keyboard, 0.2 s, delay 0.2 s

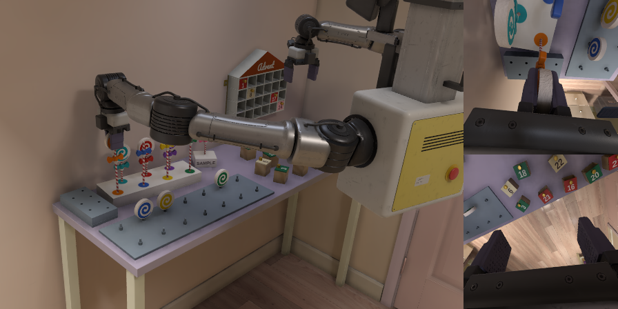R 269 416 1624, 0 100 0, 87 0 50, 94. L -302 566 1286, 3 100 -1, 65 -2 -76, 12. Base. Camera 764, 3 41 91, 100 -7 0

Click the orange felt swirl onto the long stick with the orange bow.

L> d2 f9 s1 j1 x3
